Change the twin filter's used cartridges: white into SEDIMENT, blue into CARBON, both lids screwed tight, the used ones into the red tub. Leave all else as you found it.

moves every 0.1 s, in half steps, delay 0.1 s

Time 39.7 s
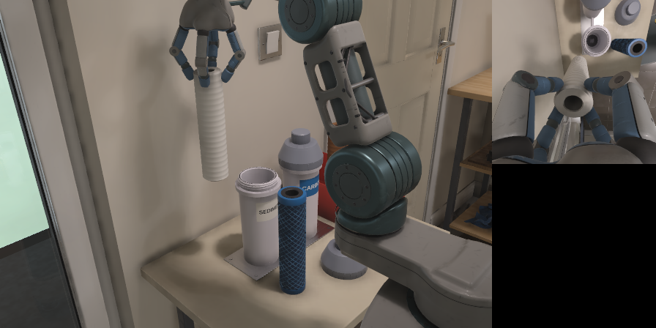C525 R483554484492599507488506401052t500465656i535500657m500535657r464500657e529519428

R597488505
R584506502
R561510501
R534508503
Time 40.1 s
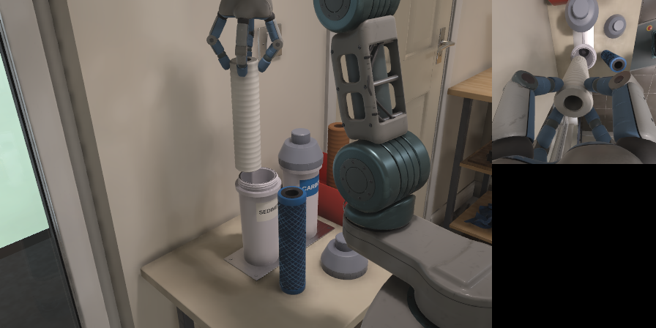C525 R500553484492599507488506401052t500465656i535500657m500535657r464500657e541516424

R513504501
hold
hold
R500500500
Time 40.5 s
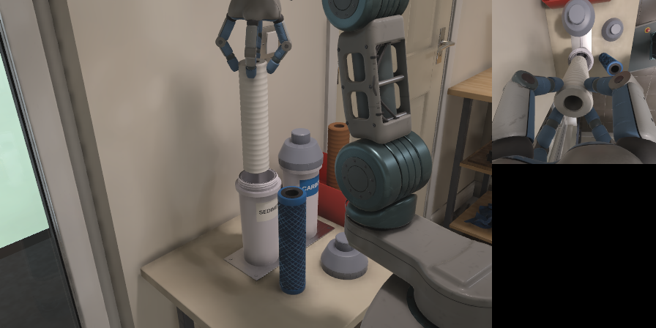C525 R502553484492599507488506401052t500465656i535500657m500535657r464500657e542515423

R500504500
R500524500498500499500
R500542500497500498500
R499542502
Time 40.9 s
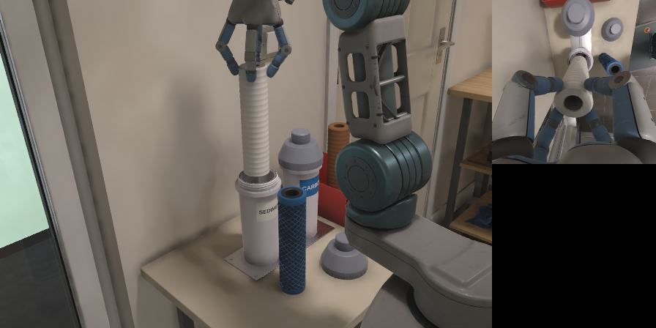C525 R502558484493600506488505401052t500465656i535500657m500535657r464500657e543515423

R499532502r538501480
R500526500
R502526501
R502526501e517510540
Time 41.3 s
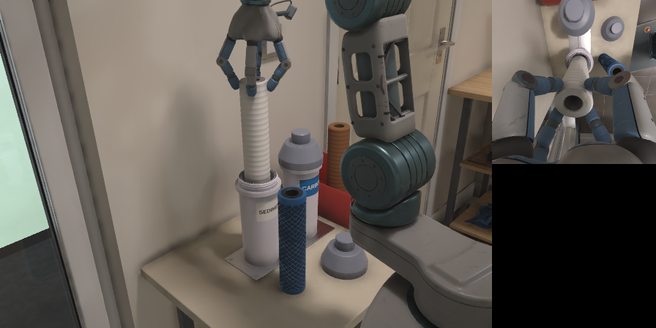C525 R501564485493600506488505401052t500465656i535500657m500535657r464500657e544516425

R502526501e527516551
R503526499e531524544
R500534496e527532536
R497542493e518542528
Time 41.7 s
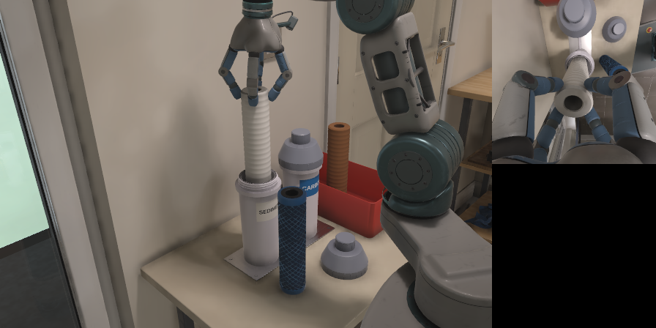C525 R502571485493600506488505401052t500465656i535500657m500535657r464500657e550520434

R498546496e511548519
R498546499e509552513
R499556497e505558508
R501580498
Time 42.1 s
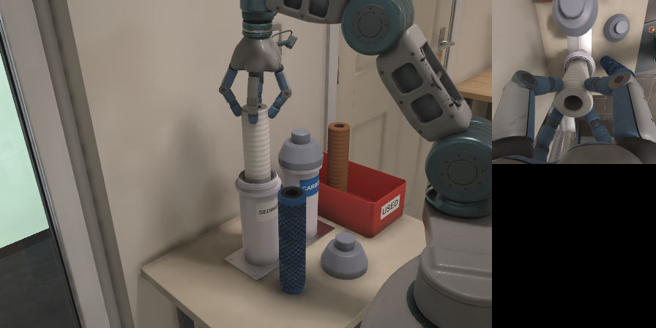C525 R502581485493600506488505401052t500465656i535500657m500535657r464500657e551530437

R500602500e507606497
R501606498e513614491
R501594498e511598490
R499572497e508576491
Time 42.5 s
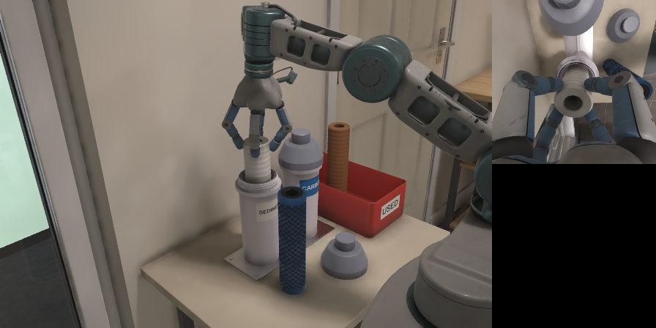C525 R502602484494600505488505401052t500465656i535500657m500535657r464500657e553551436

R500554500e509560494
R500540500e508546495
R500530500e507536497
R500516500e503524499
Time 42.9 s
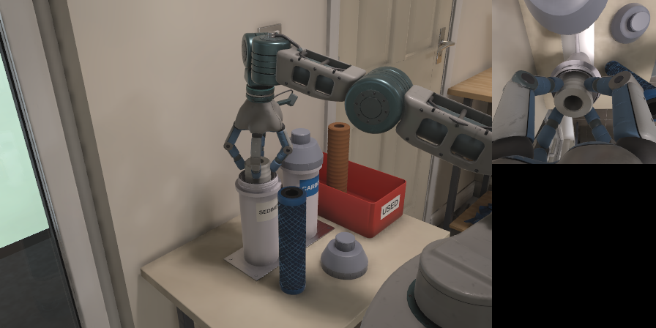C525 R502612484493600505488505401052t500465656i535500657m500535657r464500657e554561435

hold
hold
Ri462501479m501461479r538501480
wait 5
R498502499t500515495i476501490m500475490r524501490
Rt500502500i496500499m500496499r504500499
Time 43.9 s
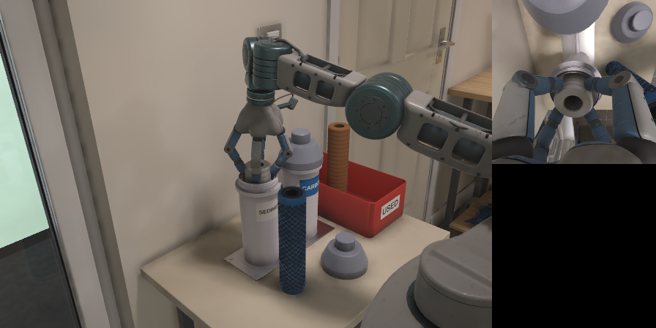C525 R502612484493600505488505401052t500465656i535500657m500535657r464500657e554562435

R500502500t500498500i502500500m500502500r498500500
Rt500496500i504500500m500504500r496500500
Rt500493500i508500500m500508500r493500500
Rt500492500i509500500m500509500r492500500
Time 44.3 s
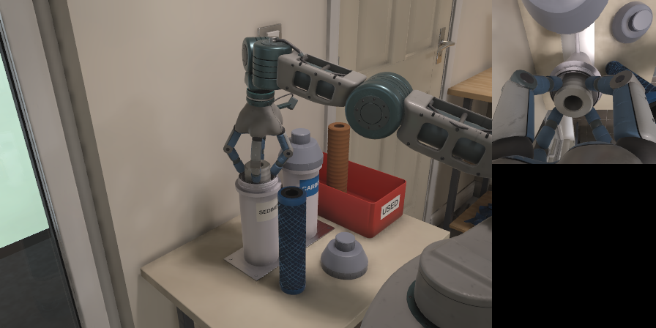C525 R502613484493600505488505401059t500461656i538500657m500539657r461500657e554562435

Rt500495501m500506501r495500501
Ri506500501
Ri502500500m500501500
Re508500498
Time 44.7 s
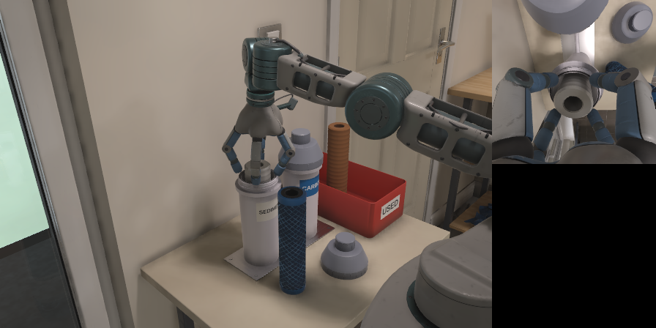C525 R502613484493600505488505401073t500455657i546500657m500546658r454500658e554562435

Rt500499500e518504497
R500498500e523506501
Re518504502
Ri500500501e517508504
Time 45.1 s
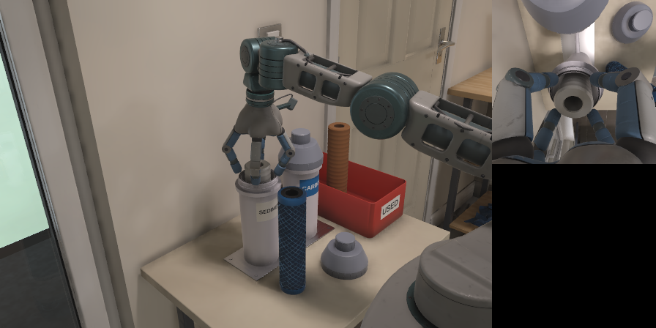C525 R502613484493600506488505401074t500454657i546500657m500546657r454500658e558562435

Re515514507
R500494500e513506509
R500470500e527474517
R503442502e525434521
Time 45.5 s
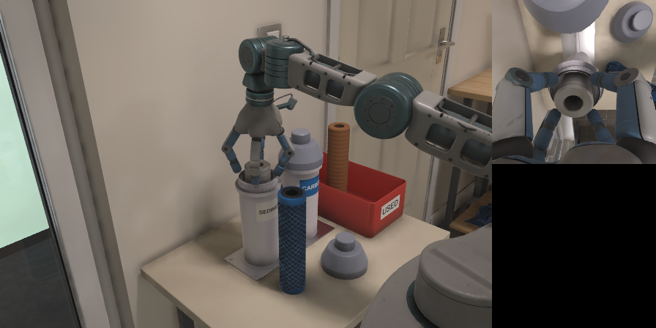C525 R501612484494600505488505401074t500454657i547500658m500546657r454500658e561559436

R504424500499504502500
R509432497500506500500e516414501
R544454490498512499500e537432483
R577484488497520498500
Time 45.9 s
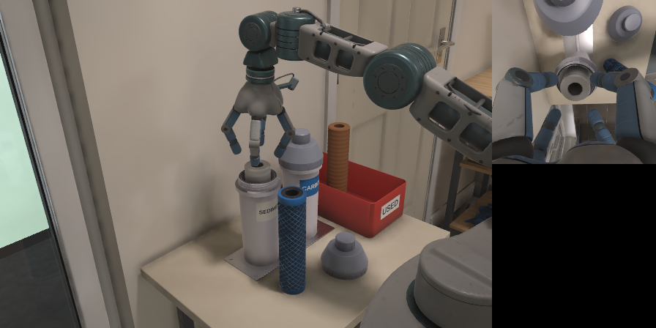C525 R504598484493600505485504401074t500454657i546500658m500546657r454500658e565545436

R599514483495524497500e570454454
R603536481495526497500e567458451
R600556481495524497500e561468454
R593570481495524497500e551474461
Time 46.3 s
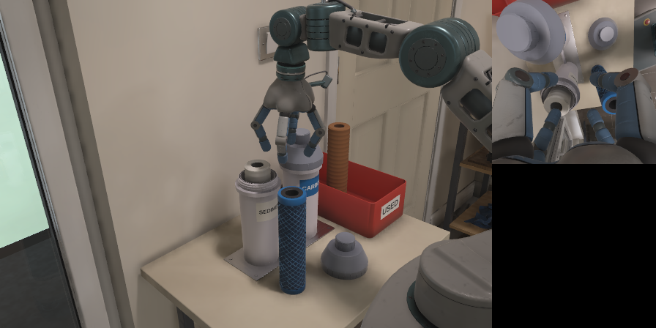C525 R524602481496600504468502405074t500454657i546500658m500546657r454500658e579537426

R583580482495522497500e541474474
R573588483498520496500e529474485
R564596486498520496500e519482500
R555602485498518496500e508498510
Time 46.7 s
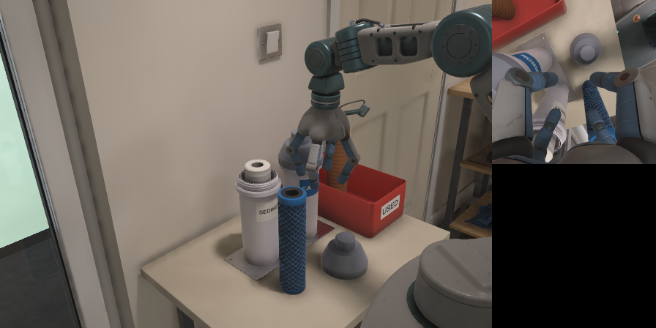C525 R540619477498600502454501411074t500454657i546500658m500546657r454500658e586533423

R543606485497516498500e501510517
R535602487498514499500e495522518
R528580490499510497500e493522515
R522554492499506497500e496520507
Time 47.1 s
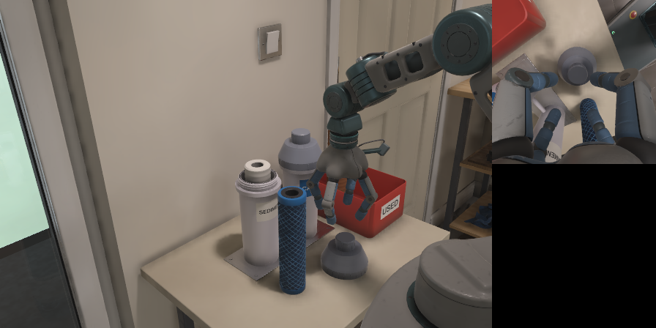C525 R549641474499600500444499417074t500454657i546500658m500546657r454500658e585536426

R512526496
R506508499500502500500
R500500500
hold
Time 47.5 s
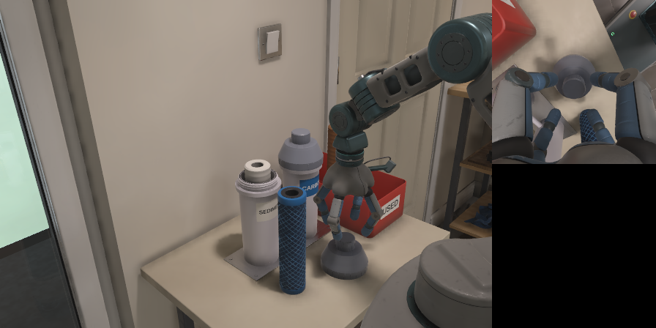C525 R551646473500600500442500419074t500454657i546500658m500546657r454500658e585538427

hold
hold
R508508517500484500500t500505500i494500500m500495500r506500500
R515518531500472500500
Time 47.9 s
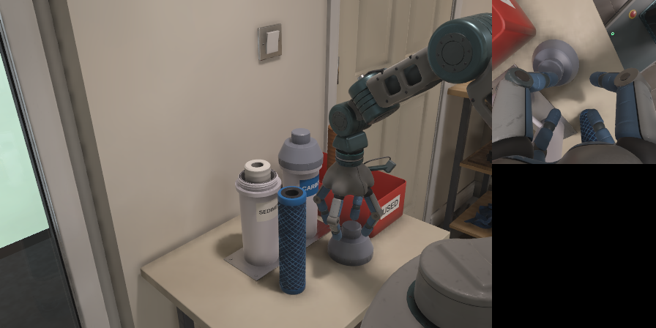C525 R551646474500600500443500418073t500454657i546500658m500546657r455500658e585538428

R518530535500470500500t500505500i494500500m500495500r506500500
R516534527500476500500t500501500i499500499m500499500r501500499
R509538515t500505499i491500498m500492498r509500498
R503538507502496501500t500502501i498500500m500497500r501500500
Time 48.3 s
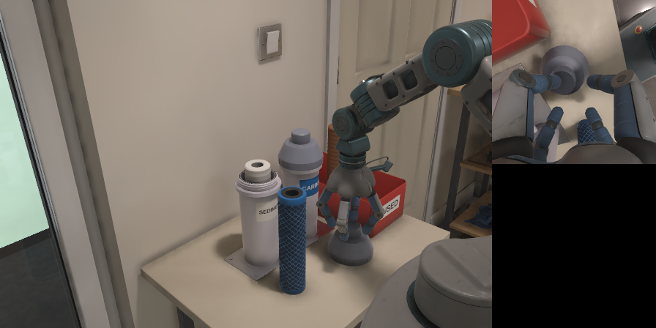C525 R555651480500600500460500409060t500462656i540500657m500541657r461500657e585542433

R498538499t500501501i491500498m500492498r508500498
Rt500504500i484500495m500485495r515500495
Rt500492505i503500501m500502501r497500501
Rt500490506i508500502
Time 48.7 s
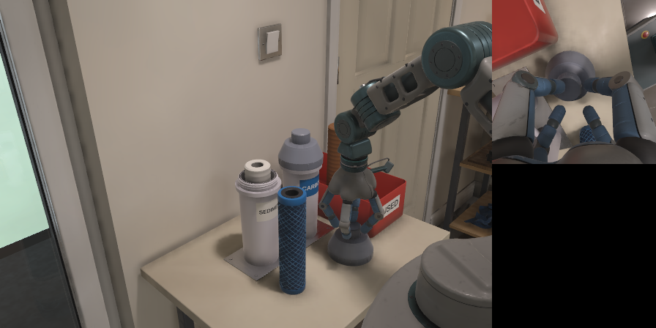C525 R556653482501600504459504409041t500470652i528500654m500529654r472500654e585542433

R494530487t500487507
R497516493t500482506i509500501m500508501r491500501
R501490503t500481506
R508476517t500481505r496500500e516502508
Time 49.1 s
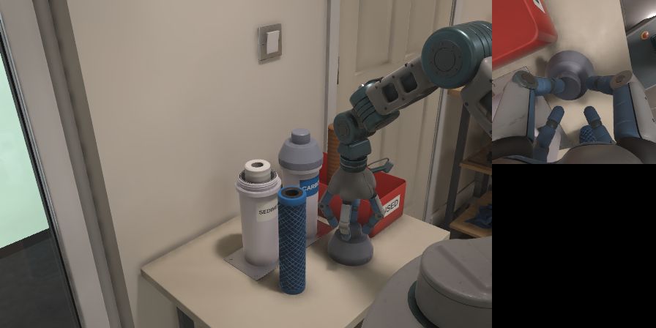C525 R555652481501600503460504408057t500464656i540500657m500540657r460500658e585541432

R516476527
R513484520t500504498
Rt500509497
R502500504t500508498
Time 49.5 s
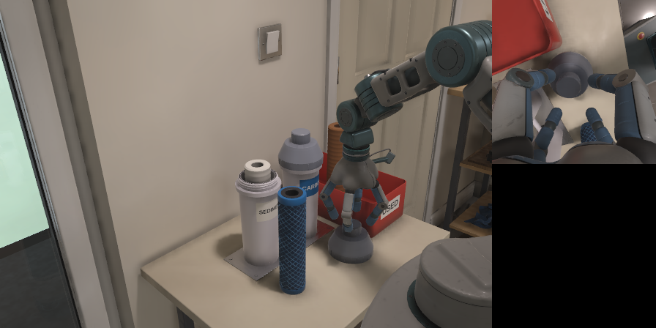C525 R557648485500600500460500408072t500451659i542500657m500542657r458500658e587541434

R501500498t500504499
R500500500
R499500502500498500500i499500500r501500500
R503502507500484500500t500505499i493500498m500493498r508500498
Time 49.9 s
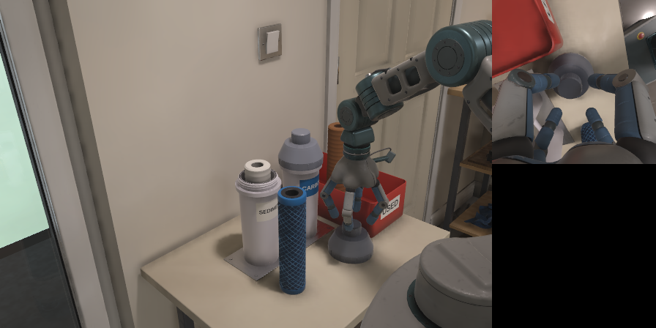C525 R558648485500600500460500408066t500457657i542500657m500542657r458500658e587541434

R506506513500470500500t500503500i498500500m500498500r502500500
R504514512500462500500t500506499i491500498m500491498r509500498
R502522504500460500500t500499501i501500501m500502501r499500501
R500528500500462500500t500499501m500502501r498500501
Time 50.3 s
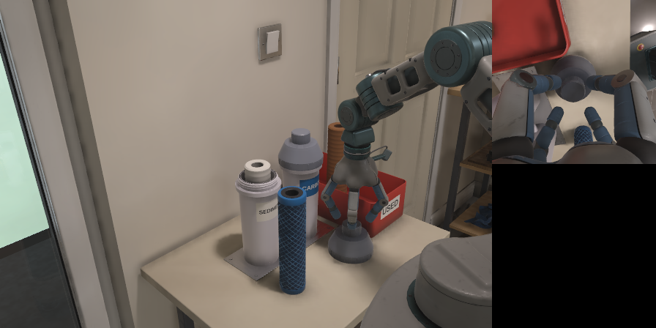C525 R558650487500600500481500402056t500462657i536500656m500536656r464500656e587543437

R500530500500466500500r496500501
R500526500500478500500
R498520499500488500500
hold
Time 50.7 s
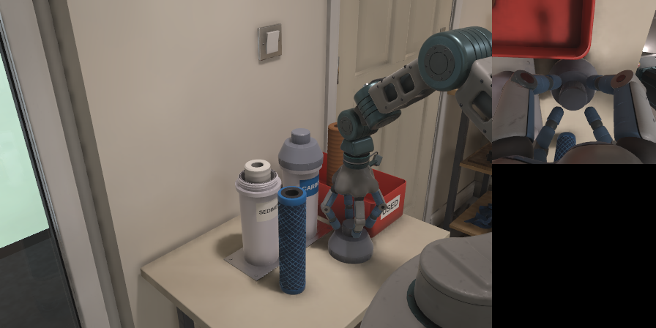C525 R558656487500600499502499400061t500460658i539500657m500539657r461500657e586545439

R500504500
hold
hold
hold
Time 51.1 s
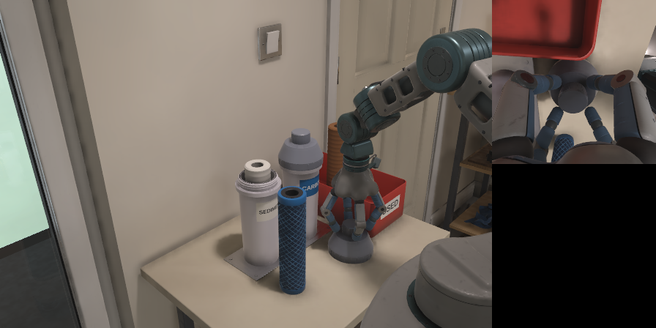C525 R558657487500600500503500400061t500460658i539500657m500540657r460500657e586545439

Rt500513500i488500500m500488500r512500500
hold
Rt500505499i492500500m500492500r508500500
Rt500506497i490500496m500490496r510500496
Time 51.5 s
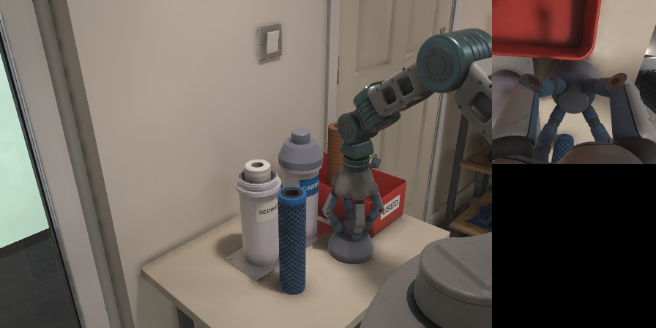C525 R558656487500600500503500400043t500469658i530500658m500531658r468500658e586545439

Rt500516492i478500489m500477488r524500488
Rt500522489i469500482m500468482r532500482
R500484500t500522489i468500482m500468482r533500481
R499458497500496500500t500523488i467500480m500466480r535500479e509482482
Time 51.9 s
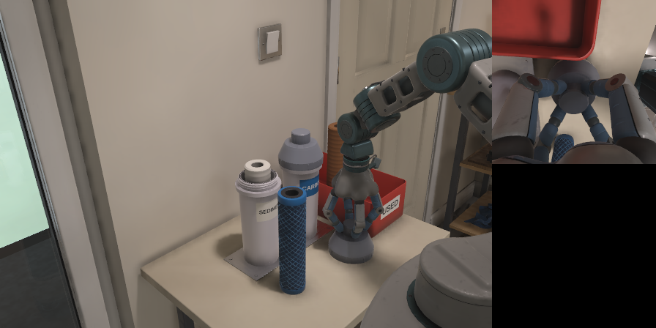C525 R558656487500600499503499400039t500471656i528500656m500529657r470500657e586545439

R497428491500492500500i466500480e513466468
R493404481500488500500m500465479r535500479e515452458
R487390475500486500500e515446450
R483388475500486500500
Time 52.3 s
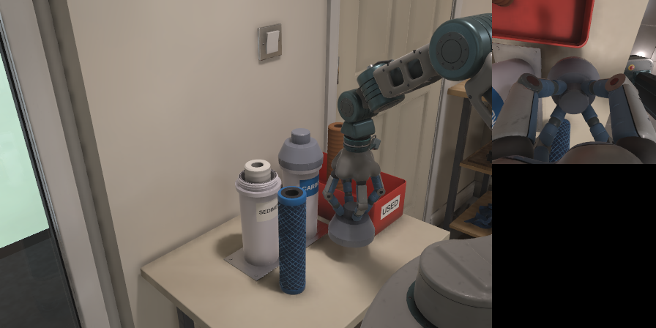C525 R557638484500600500510500401039t500472656i528500656m500529656r471500657e589536430

R475388477500486500500
R467390477498486499500
R460392481498486499500
R451396483498486499500
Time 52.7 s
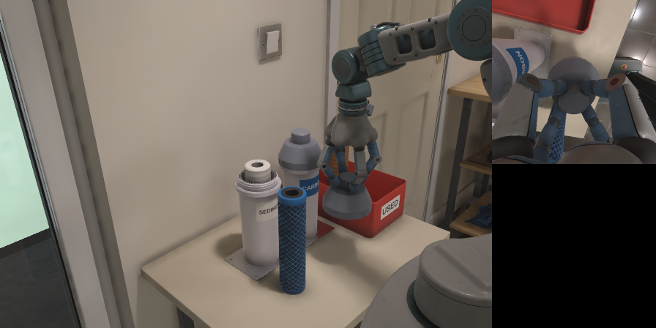C525 R551614479500600500520500402039t500472656i528500656m500529656r471500657e590527423

R441402488498486499500e483492496
R431406493500488500500
R421416497500488500500
R411426502500490500500
